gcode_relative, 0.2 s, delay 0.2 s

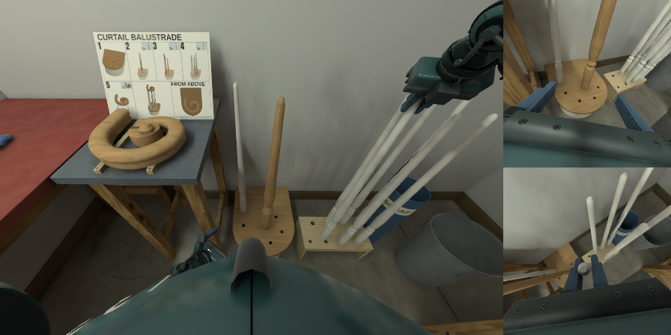R 515 -392 834, 49 -21 -85, -39 -92 0, 16. L 386 93 360, 72 -50 -48, -57 -82 -1, 110. Base. Head 0 46. Camera 110 0 1038, 70 0 -72, 0 -100 0

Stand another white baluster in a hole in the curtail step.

T1 G91 G1 X-0.2 Y47.7 Z0.3 A0.0 B0.0 C4.8 S0.1
